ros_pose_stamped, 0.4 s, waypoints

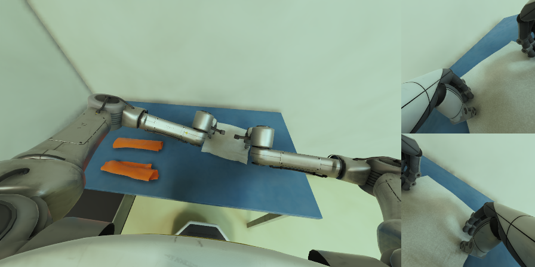R 574 -195 148, 2 0 -100, 97 -23 2, 20, tips 16 33 134, 25 68 135, 7 70 135, -11 68 132. L 621 -1 148, 1 0 -100, -98 22 -1, 19, tips 16 -34 134, 25 -68 135, 6 -70 135, -11 -68 131. Base. Head 6 50. Camera 131 7 739, 64 7 -77, 11 -99 0
right_pose: {position: {x: 0.5740, y: -0.1954, z: 0.1484}, orientation: {x: 0.783, y: 0.622, z: 0.005, w: 0.007}}
right_gripper: {position: 0.0203}
right_thumb: {thumb_x: 0.0156, thumb_y: 0.0326, thumb_z: 0.1338}
right_index: {index_x: 0.0248, index_y: 0.0684, index_z: 0.1354}
right_middle: {middle_x: 0.0066, middle_y: 0.0700, middle_z: 0.1350}
right_ring: {ring_x: -0.0111, ring_y: 0.0684, ring_z: 0.1316}
left_pose: {position: {x: 0.6206, y: -0.0015, z: 0.1484}, orientation: {x: -0.624, y: 0.781, z: -0.002, w: 0.002}}
left_gripper: {position: 0.0190}
left_thumb: {thumb_x: 0.0158, thumb_y: -0.0336, thumb_z: 0.1342}
left_index: {index_x: 0.0248, index_y: -0.0680, index_z: 0.1355}
left_middle: {middle_x: 0.0064, middle_y: -0.0695, middle_z: 0.1352}
left_ring: {ring_x: -0.0110, ring_y: -0.0684, ring_z: 0.1313}
base: {forward: 0.0000, left: 0.0000, turn_left: 0.000}
head: {pan: 0.106, tilt: 0.874}

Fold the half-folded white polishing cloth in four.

right_pose: {position: {x: 0.5746, y: -0.1953, z: 0.1457}, orientation: {x: 0.783, y: 0.622, z: 0.006, w: 0.008}}
right_gripper: {position: 0.0000}
right_thumb: {thumb_x: 0.0172, thumb_y: 0.0541, thumb_z: 0.1278}
right_index: {index_x: 0.0229, index_y: 0.0565, index_z: 0.1317}
right_middle: {middle_x: 0.0066, middle_y: 0.0630, middle_z: 0.1330}
right_ring: {ring_x: -0.0111, ring_y: 0.0632, ring_z: 0.1315}
left_pose: {position: {x: 0.6213, y: -0.0021, z: 0.1455}, orientation: {x: -0.624, y: 0.781, z: -0.001, w: 0.001}}
left_gripper: {position: 0.0060}
left_thumb: {thumb_x: 0.0164, thumb_y: -0.0415, thumb_z: 0.1321}
left_index: {index_x: 0.0238, index_y: -0.0616, index_z: 0.1336}
left_middle: {middle_x: 0.0064, middle_y: -0.0662, middle_z: 0.1344}
left_ring: {ring_x: -0.0110, ring_y: -0.0624, ring_z: 0.1312}
base: {forward: 0.0001, left: 0.0000, turn_left: 0.000}
head: {pan: 0.107, tilt: 0.874}
